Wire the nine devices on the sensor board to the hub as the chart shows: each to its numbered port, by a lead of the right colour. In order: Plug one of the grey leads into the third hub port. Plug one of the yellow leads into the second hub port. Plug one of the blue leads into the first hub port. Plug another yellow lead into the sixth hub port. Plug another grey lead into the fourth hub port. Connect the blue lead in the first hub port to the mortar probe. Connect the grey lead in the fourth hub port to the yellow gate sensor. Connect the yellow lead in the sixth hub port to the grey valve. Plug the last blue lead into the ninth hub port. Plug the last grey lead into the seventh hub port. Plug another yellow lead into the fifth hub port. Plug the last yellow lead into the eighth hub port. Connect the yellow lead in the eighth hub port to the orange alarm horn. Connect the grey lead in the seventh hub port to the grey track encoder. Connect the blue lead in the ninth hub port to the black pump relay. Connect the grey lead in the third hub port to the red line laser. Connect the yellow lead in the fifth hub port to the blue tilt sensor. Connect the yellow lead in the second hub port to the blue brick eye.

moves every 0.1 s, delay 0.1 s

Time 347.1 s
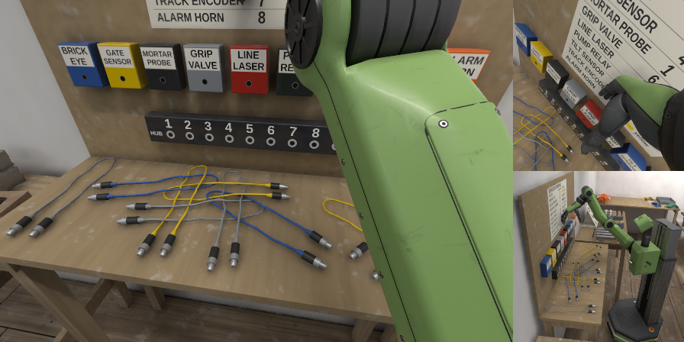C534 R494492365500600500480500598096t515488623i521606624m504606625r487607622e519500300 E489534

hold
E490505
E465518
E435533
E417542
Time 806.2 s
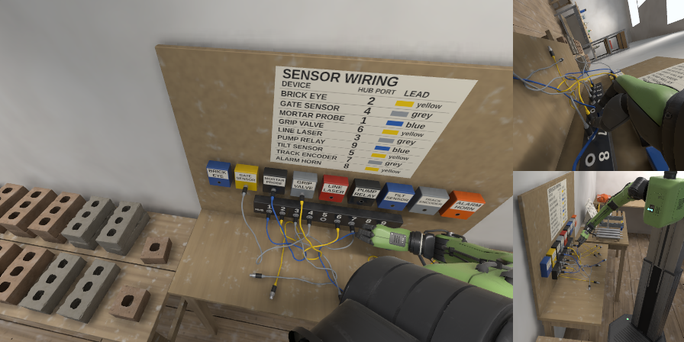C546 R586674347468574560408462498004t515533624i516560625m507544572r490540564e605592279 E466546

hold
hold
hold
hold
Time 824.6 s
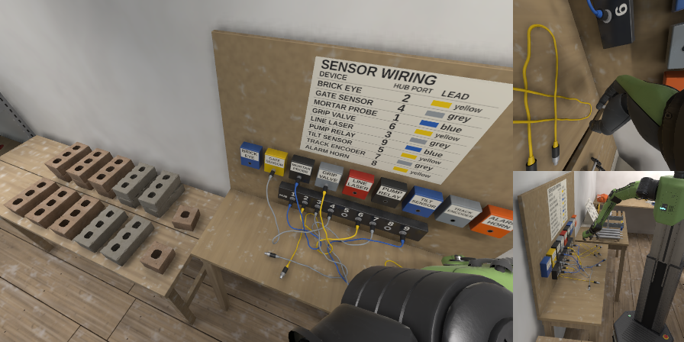C546 R656688314557576471529514595015t515526624i515568625m506543574r490540566e612581272 E466546

R502507476507517497500
R501509476507517497500
R501510477507516498500
R500510478507516498500
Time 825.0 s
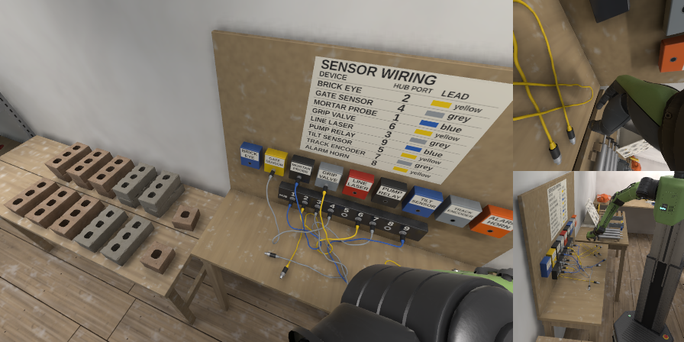C546 R657691303552578465553503585015t515526624i515568625m506543574r490540566e611586267 E466546

R499511480507515498500
R499510482506514498500
R499508485505512498500
R499507488504509499500
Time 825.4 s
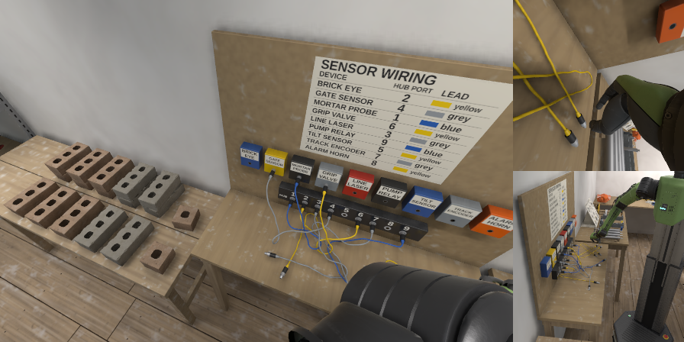C546 R657696294546580462571493570015t515526624i515568625m506543574r490540566e608593261 E466546

R500505491503506499500
R500503496
R499501499500501500500
hold
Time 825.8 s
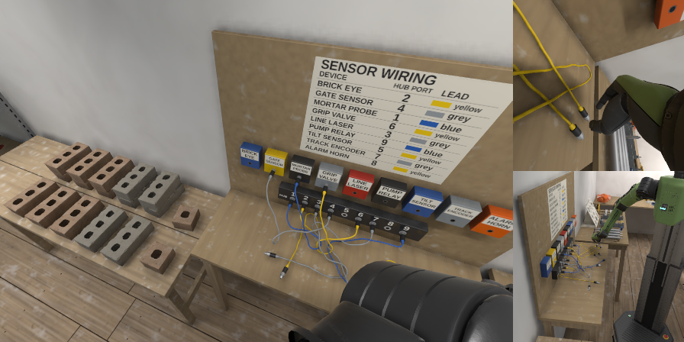C546 R657698292544581461575490565015t515526624i515568625m506543574r490540566e607595260 E466546

hold
R505505501
R510510503499501501500
R510512504
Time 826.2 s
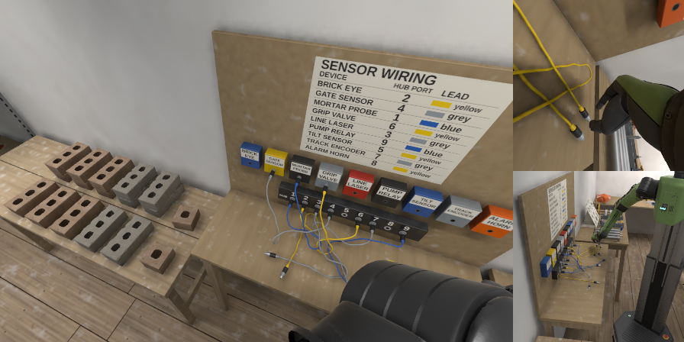C546 R658699292544581461576491565015t515526624i515568625m506543574r490540566e606596260 E466546

R509512503499501501500
R507511501499501501500
R506510500499501501500
R504510499499501501500
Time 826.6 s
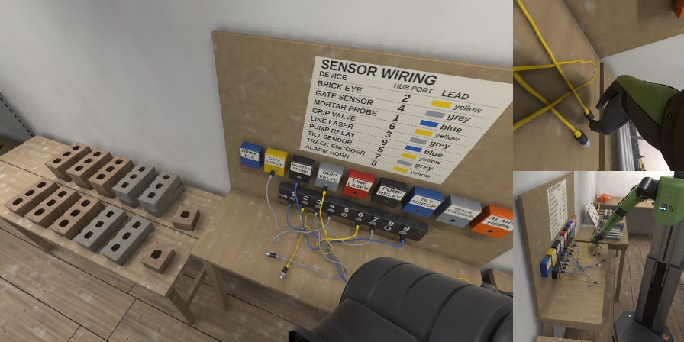C546 R662705293541581459577493564015t515526624i515568625m506543574r490540566e601604263 E466546

R502509498499501502500
R501507499
R501506499
R501505499500501501500
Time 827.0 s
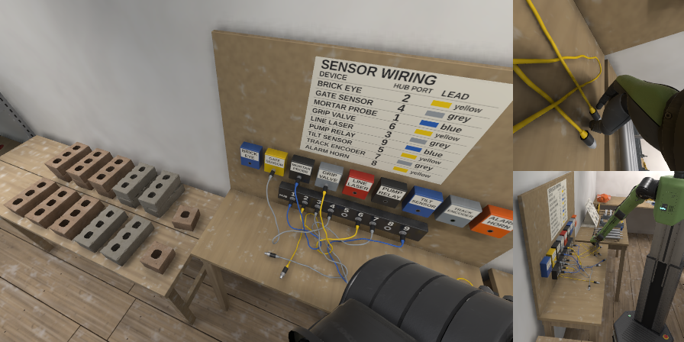C546 R663709292539581457578496563014t515526624i515568625m506543574r490540566e596609266 E466546

R500504499
R500503498
Rt503503500i500496499r500500499
Rt503509498i501490498m500500497r500500497
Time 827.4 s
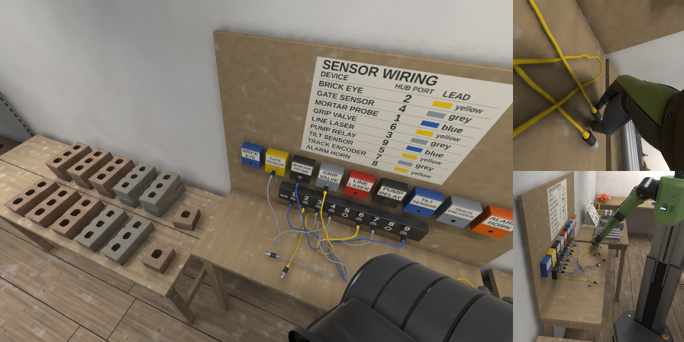C546 R664709292539581457578496562014t512527624i515569625m506543574r490540566e595611268 E466546

Rt504515496i502484496
Rt505518495i503482495m500500497r500500497
R500502500t504519493i504479492m500500497r500500497
R499501500t504519493i504479492m500500497r500500497
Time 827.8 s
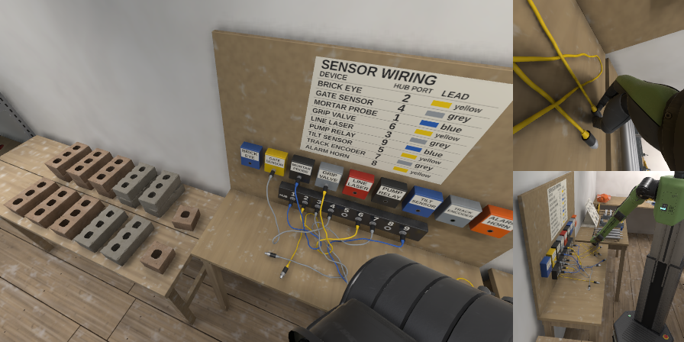C546 R664709292539581457578496562001t514536622i516561624m507543570r490540562e595610267 E466546

R499498500500499500500t503519493m500500497r500500497
R498494501501499500500t503519492i503478491m500500497r500500497
R499489500501499499500t503518494i502481493m500500497
R500487499501499498500t502510497i500490497m500500497r500501497
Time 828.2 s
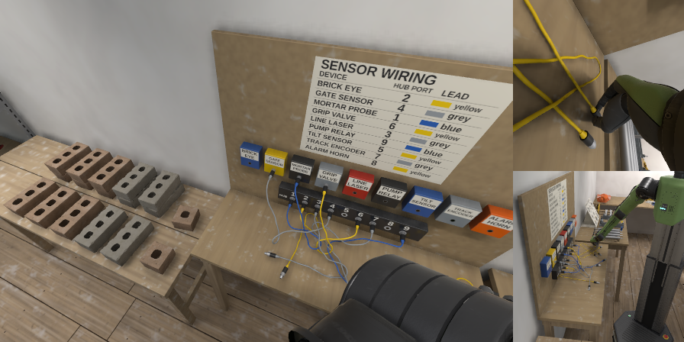C546 R663707292540582458577495563001t514536622i516560624m507543567r490540559e596609266 E466546

R500487499501499498500t502507498i501494498m500500497
R499489500501499499500i500493498m500501498
R499494500r500502499
Rt501509498i502491498m500502499
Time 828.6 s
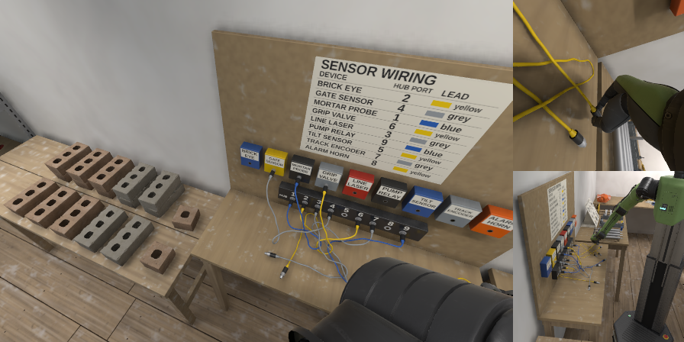C546 R663702292542581460576492564002t515535623i516561624m507544563r490541556e602602262 E466546

hold
hold
R500500499t501510497i501490497
hold
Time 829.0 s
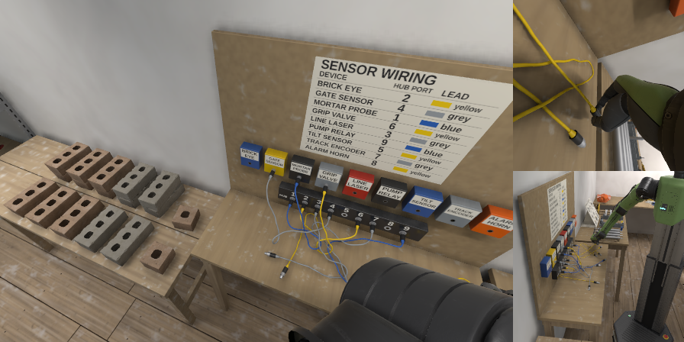C546 R663702292542581460576492564003t515535623i516561625m507545562r490543556e602602262 E466546

R496499501499498500500t501513496i502487496
R489497505497494501500t501514495i502486495
R481495510495491502500
R474494514494488503500
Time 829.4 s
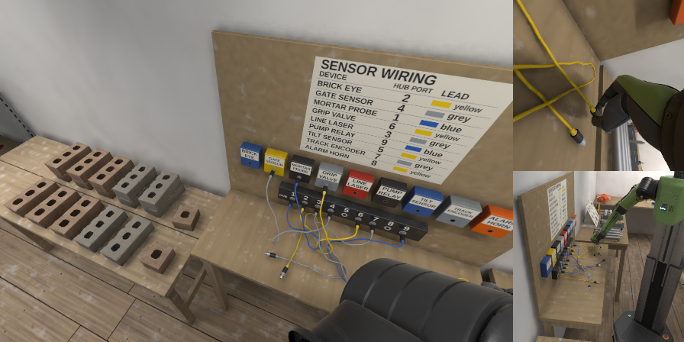C546 R660701293544580460572495569003t514535623i516561625m507545562r490543556e603600262 E466546

R469493515493485504500i502486495
R467492516493484505500t502516494i503484494
R466491515493484505500
R466491515493484504500t502519493i503481493
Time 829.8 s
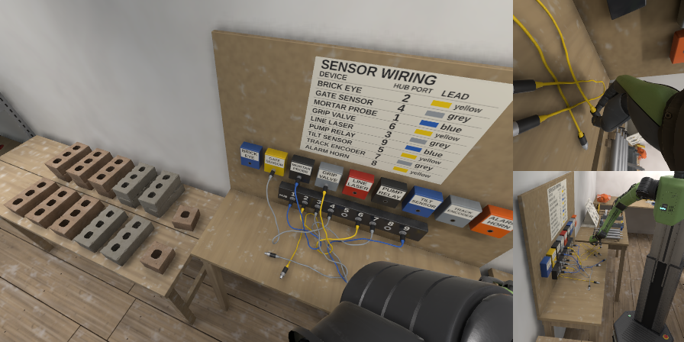C546 R647698300548579462555507583002t514536623i517561625m507545562r490543556e608593262 E466546

R465491515493484504500t503522491i503477490
R465491515494483504500t503521492i502479491
R465490516494483504500t503514495i501486495r499501499
R465490516495483504500
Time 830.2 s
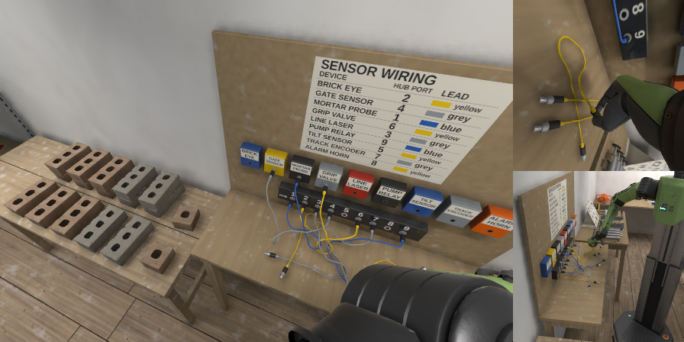C546 R632693307553578467532518593002t513536623i517560625m507545562r490543556e611586266 E466546

R465491516495483504500
R466491516495483503500r500500501
R466492517496483503500
R467492518497482504500
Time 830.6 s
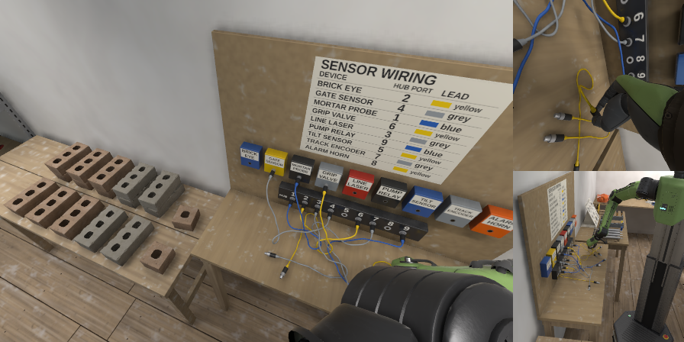C546 R615689316557579477503526596002t514536623i516560625m507545562r489544556e612581273 E466546

R468493519497482504500
R470494520498482503500
R471494521498483504500
R471494521499482504500
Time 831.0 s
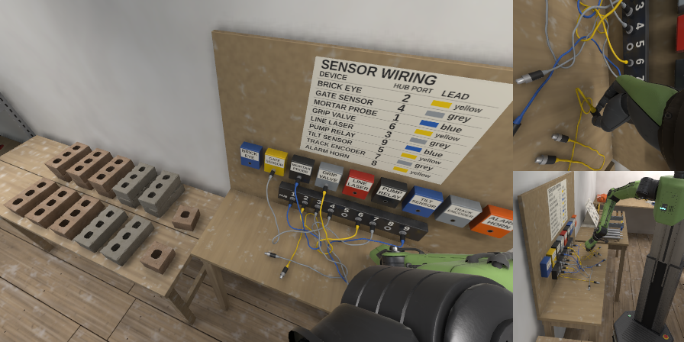C546 R603686324557581488479529593002t514536623i516560625m507545562r489544556e612579277 E466546

R472495521500482503500
R473495522500482503500
R474495522501482504500
R476496522502482504500
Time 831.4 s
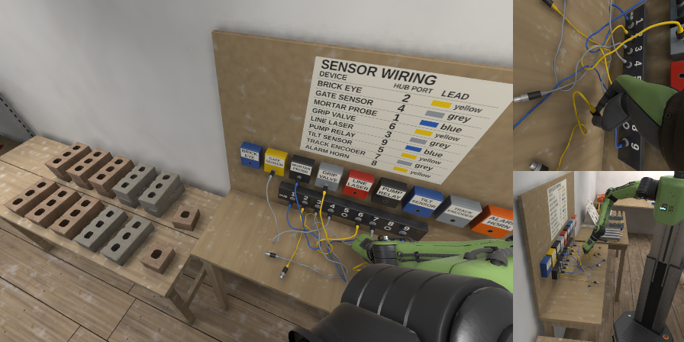C546 R591684334555584503453528583002t514536623i516561625m507545562r489544556e611578281 E466546

R478496522502482504500t503518494i503482494
R479496521503483504500t503521492i504479492
R481497521504483503500t504524490i505476490
R484497521504482503500t504527488i505473487
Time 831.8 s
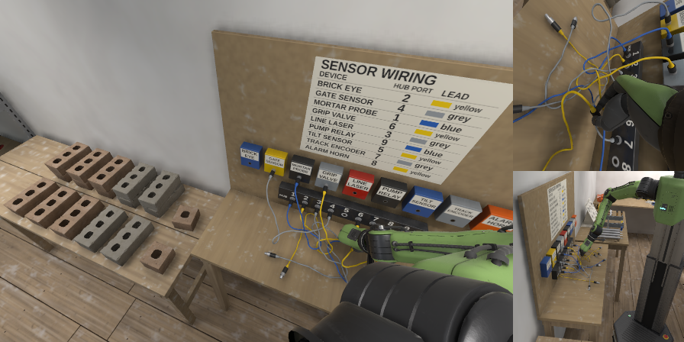C546 R580682345546586522429522567002t514536623i515560625m507545562r489544556e609579284 E466546

R487497521505482503500t505530485i506470484
R491498521506483503500t505532484i506469483
R495498519506484503500i506469484
R499498516506484502500
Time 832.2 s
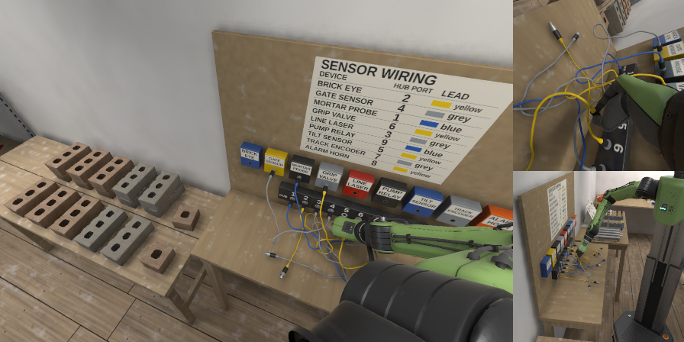C546 R576681353536586537414515550001t513536623i517560625m507545562r489544556e609581285 E466546

R502500515507486502500
R505503513507491504500
R505504512506495505500t509531484
R505504511505499505500t509525489i503476489r500500499
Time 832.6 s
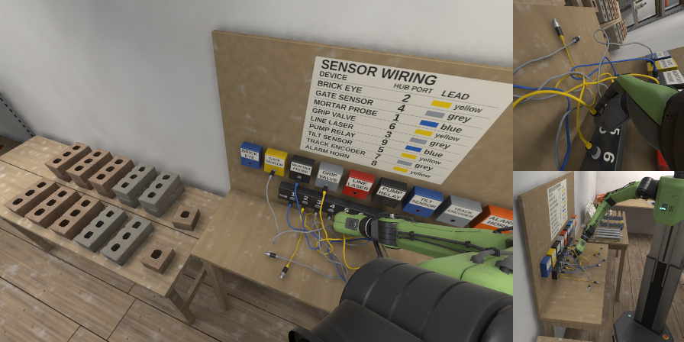C546 R576682360524583550406506535001t510537623i517560625m507545562r489544556e607584285 E466546

R504503508504501504500t509517494i502483494m500500499
Rt508513496i500487495
hold
hold
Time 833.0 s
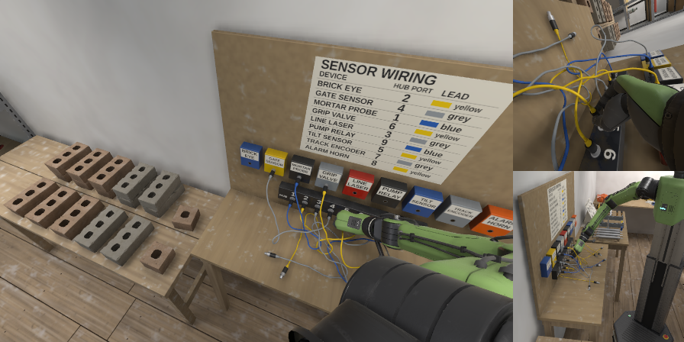C546 R578683363520582554406501535002t514536623i516560625m507545562r489544555e606589283 E466546

hold
hold
hold
Rt501515495m500500501r500500501
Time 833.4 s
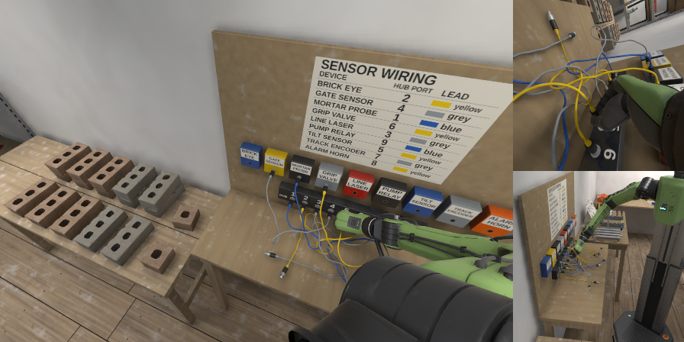C546 R578683363521582554406501535003t516535624i516560625m507545562r489544555e606589283 E466546

R500500500501499501500
R501501502502498503500
R503501503503498505500
R503501503504497506500
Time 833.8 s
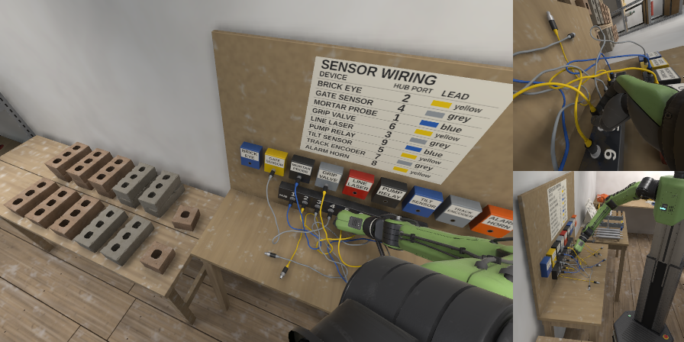C546 R578683364517581556406497533002t516535624i516560625m507545562r489544556e605590282 E466546

R502501503504497505500
R502501503503499503500
R501500502
R500500501
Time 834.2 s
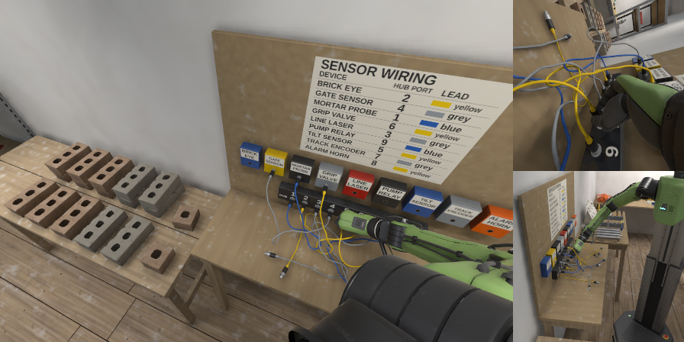C546 R579683365510580560405490530002t516535624i516560625m507545562r489544556e604594281 E466546

hold
Rt500515494
hold
R500500500500500501500
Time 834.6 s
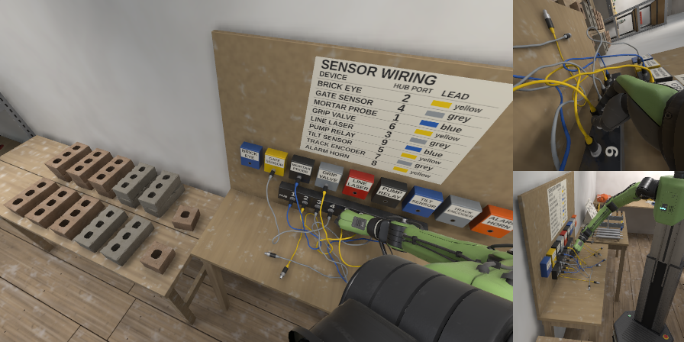C546 R579683365510579560405490530002t514536623i516561625m507545562r489544556e604594281 E466546

hold
hold
R500499501499502500500
R501499502498504501500
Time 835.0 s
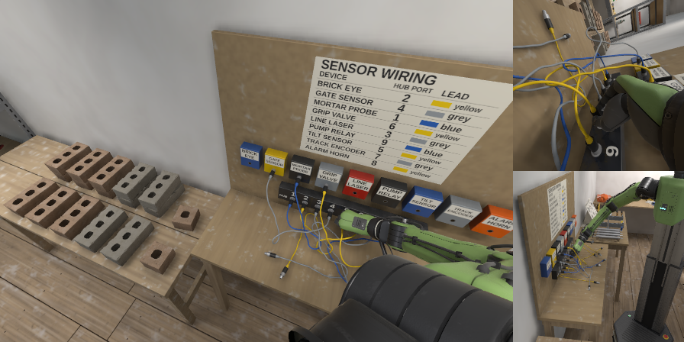C546 R579683365510580560405489531002t513536623i516561625m507545562r489544556e603594281 E466546

R502499503499503502500
R502500504501502503500
R502501504502501503500
R502500504502501502500
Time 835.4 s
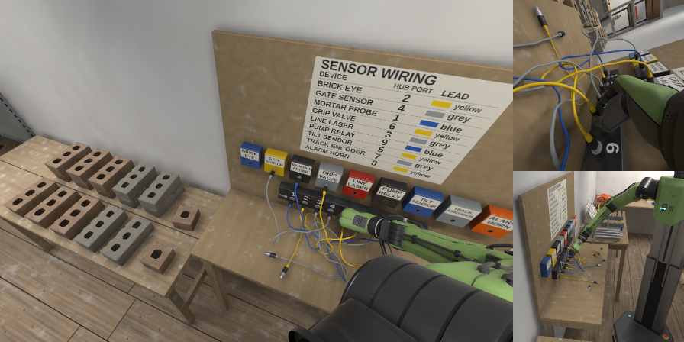C546 R580683367509580559407485534002t514536623i516561625m507545562r489544556e603595282 E466546

R502500504t502515495i502485495
R501500503t502519493i503481493
Rt503523491i504477491
Rt503526488i505474488
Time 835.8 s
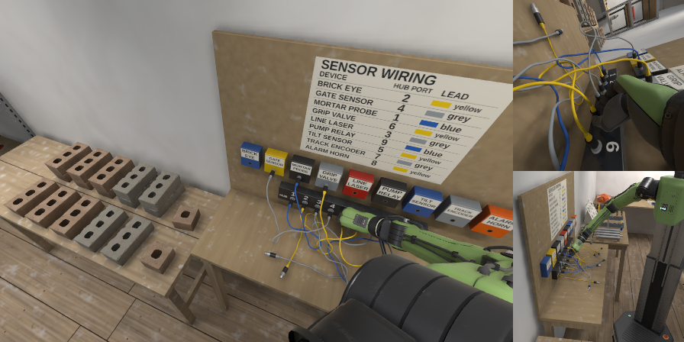C546 R580683368509580560408484535002t514536623i516561625m507545562r489544556e602596282 E466546

Rt504530485i506470485
R502500504501500501500t505532484i507467483
R504501506502501502500
R506502508503502502500t504532484
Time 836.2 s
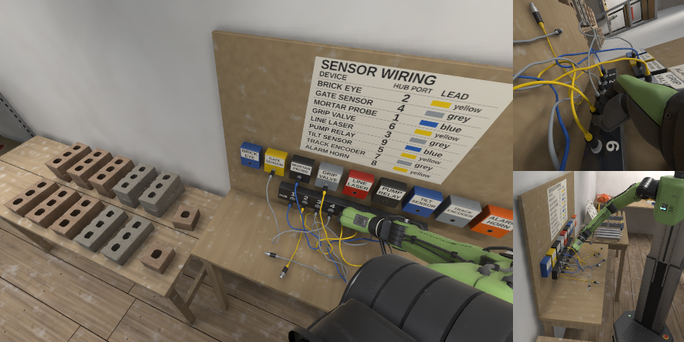C545 R580683369508579561408482535001t515537623i516560625m507545562r489544556e602597282 E466546

R507502509503502502500
R507502510503502502500
R507503509502502501500
R507502509
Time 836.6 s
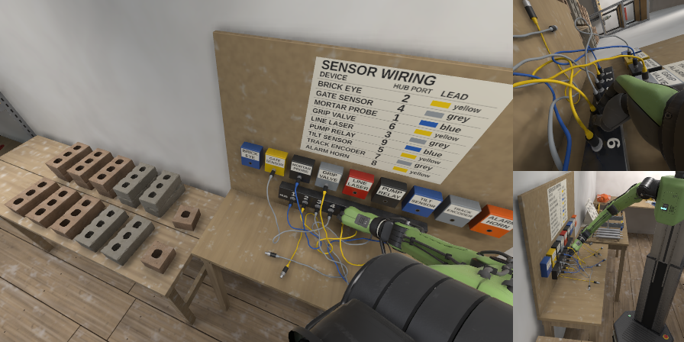C545 R582684371506577563409477536001t515537623i516561625m507545562r489544556e600600283 E466546

hold
R504502507499501498500
R502501503497500496500
R499500501497499496500
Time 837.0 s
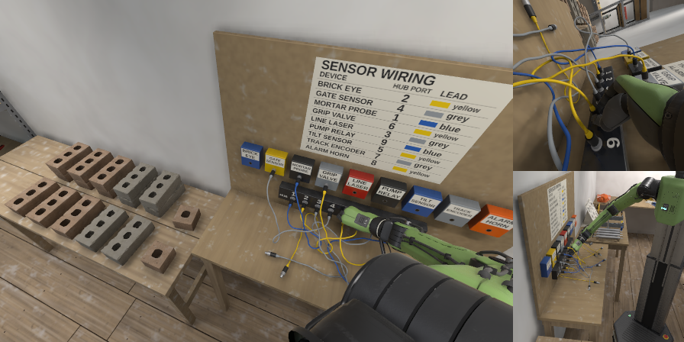C545 R582683371507577563409479536001t516537623i516561625m507545562r489544556e600600284 E466546

R498500499498499497500
R498499499499499498500
hold
R499500499
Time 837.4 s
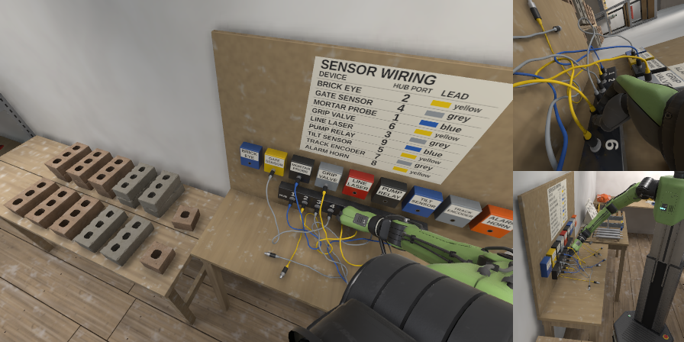C546 R580683369509579561408483535001t515537623i516560625m507545562r489544556e601597282 E466546

hold
Rt504527487i506471486
Rt501512496i502487496
Rt500499500i500501500
Rt500498500i500502500
Rt500498500i500503500
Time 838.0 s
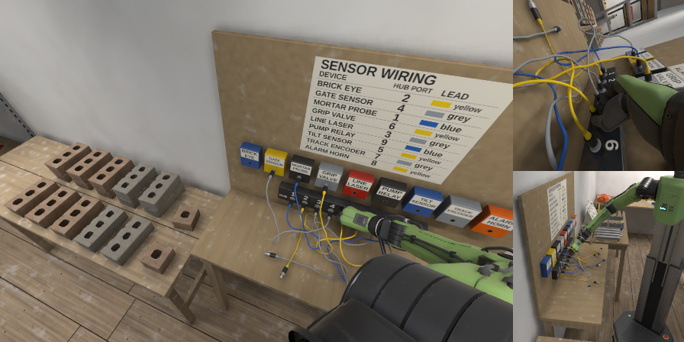C546 R580683369509579561408483535004t515534623i515562625m507545562r489544556e601597282 E466546

R500500500t500497500i500503500
Rt501492500i500506500m500498503r500498504
Rt501492501i500503500m500499504r500497506
Rm499499508r500497507
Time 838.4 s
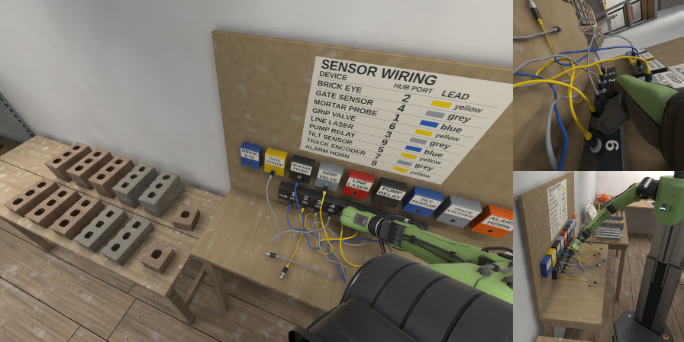C546 R580683369509579561408483535013t515528624i515567625m507544565r490542559e601597282 E466546

Rt500498501m499499507r500499505
R500499500499500500500m500498504r500500504
R500496497498499500500m500499503
R499492493496497500500i499500500m500500502
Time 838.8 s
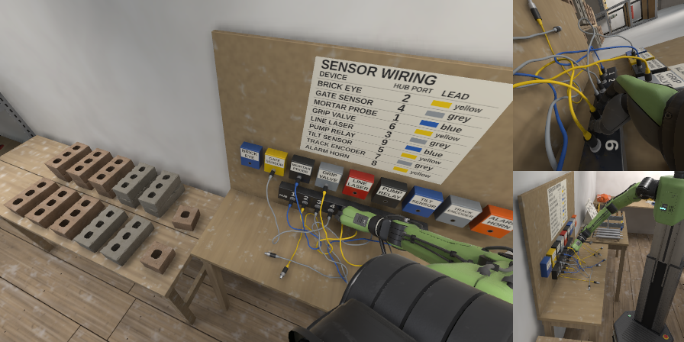C546 R580683369509579560408484535014t515526625i516567625m506542571r490541565e602597282 E466546

R498487489493494501500
R498485486491493502500m500501501
R495486484488494506500m500501501
R492488481487496509500
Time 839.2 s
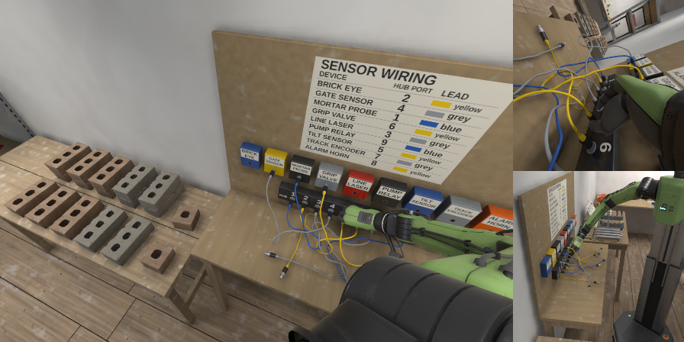C546 R579678363502586551405485529014t515526625i515568625m506543573r490541566e606588285 E466546

R492491478486497511500m500501501
R493493476485498511500
R495495473485499510500
R496497470485499510500
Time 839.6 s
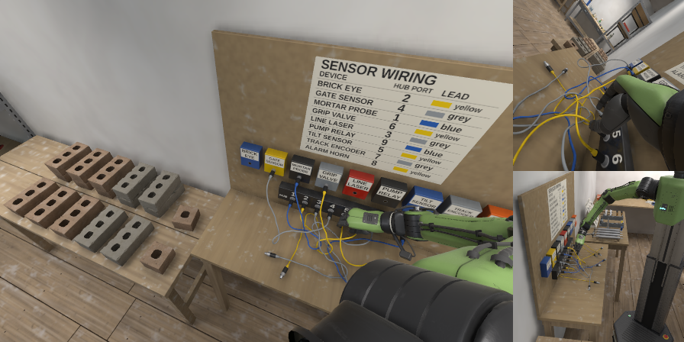C546 R576675351485595529408476530015t515526625i515568625m506544574r490541566e608579288 E466546

R497498468485500509500
R498497467484500509500
R499497465484501509500
R499497464485501509500
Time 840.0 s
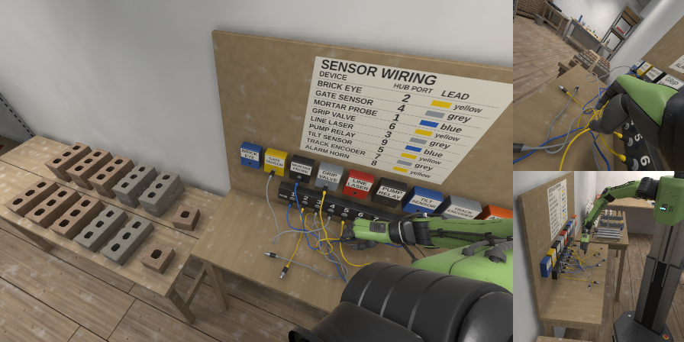C546 R574674338473596509411472536015t515526625i515568625m506544574r490541566e609577287 E466546

R499497466486501508500
R499497468487502507500
R499498472489502506500
R499498478492501505500
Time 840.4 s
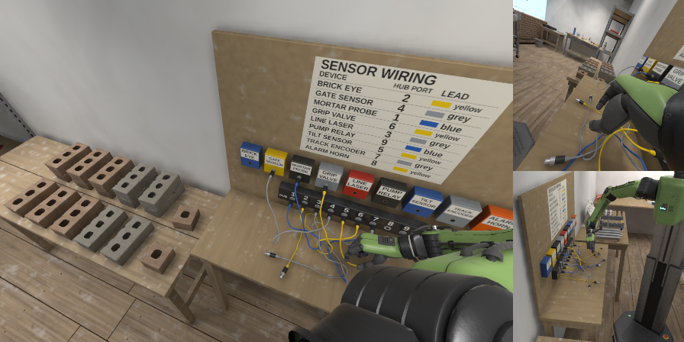C546 R574673323462592491415470544015t515526625i515568625m506544574r490541566e611576284 E466546

R500498487495501503500
R500499495
hold
hold
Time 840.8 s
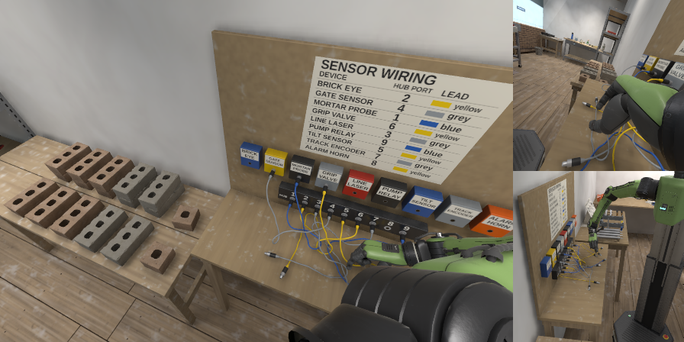C546 R574673318459590486417469547015t515526625i515568625m506544574r490541566e611576282 E466546

hold
hold
R499499500
hold
R499500500500500500500
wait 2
B500500501
B500500505
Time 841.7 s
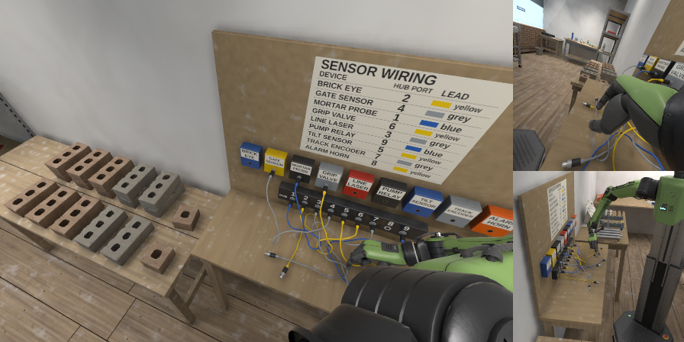C546 R573673318459590486417470547015t515526625i515568625m506544574r490541566e611576282 E466546

B500500513
B500500524
B500500535
R499499501 B500500545
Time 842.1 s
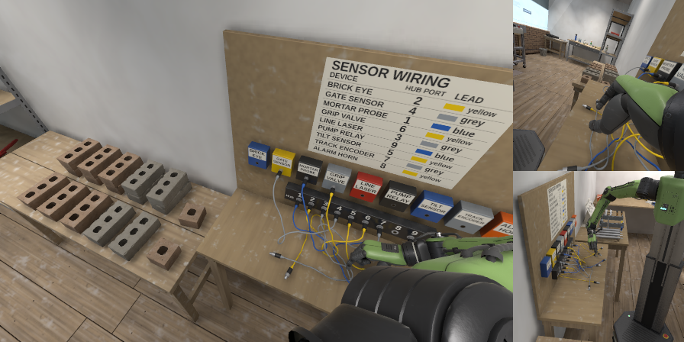C546 R573673318459590486417469547015t515526625i515568625m506544574r490541566e612576281 E466546

B500500553
R499499500 B500500561
B500500567
R499500500 B500500572
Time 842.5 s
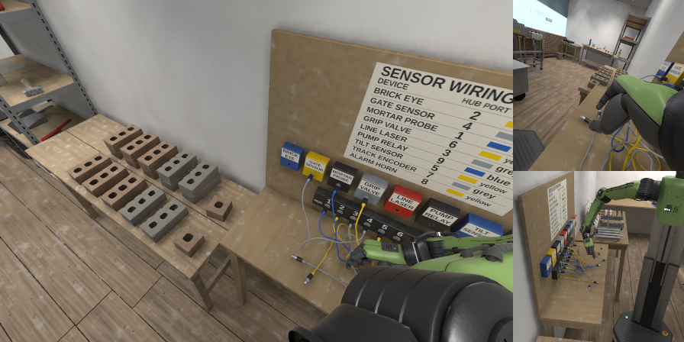C546 R573673318459590486417469547015t515526625i515568625m506544574r490541566e611576282 E466546

B500500576
B500500579
R499499500 B500500580
B500500579
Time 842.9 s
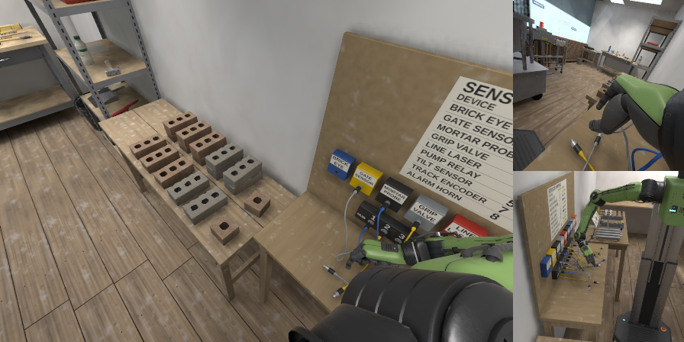C546 R573673318459590485417469547015t515526625i515568625m506544574r490541566e611576282 E466546

B500500576
B500500572
R500500499 B500500567
B500500561
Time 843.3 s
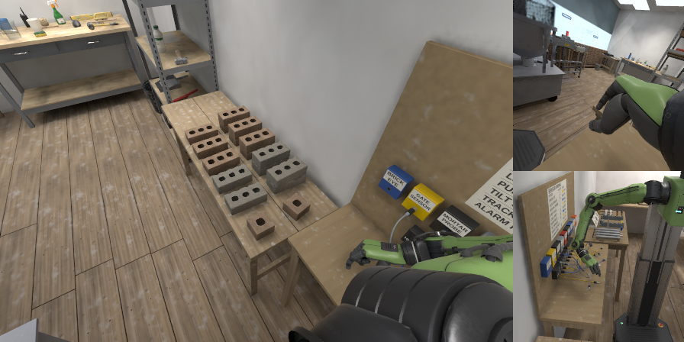C546 R573672318459590485417469547015t515526625i515568625m506544574r490541566e613575280 E466546

B500500553
B500500544
B500500534
R501500499 B500500524
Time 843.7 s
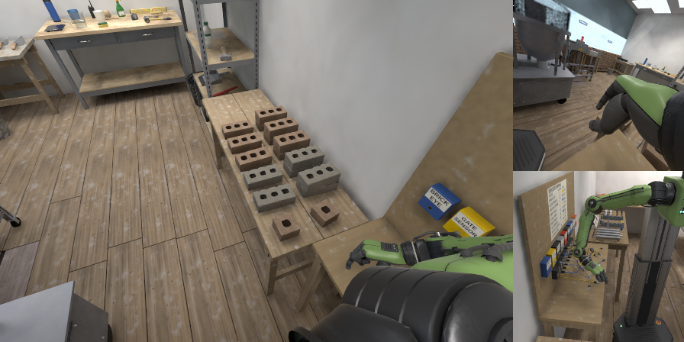C546 R573673318459590485417470547015t515526625i515568625m506544574r490541566e612575281 E466546

B500500513
R501500499 B498500502
B493500488
B485500473
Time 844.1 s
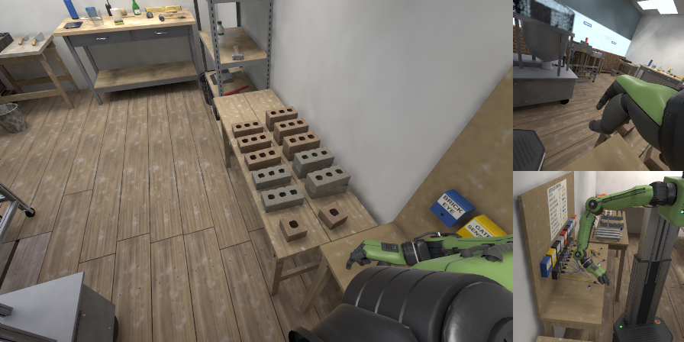C546 R573673318459590485417470547015t515526625i515568625m506544574r490541566e611575282 E466546

R502499497 B477501459
R503499496 B470501448
B464502439
R501500498 B460503432
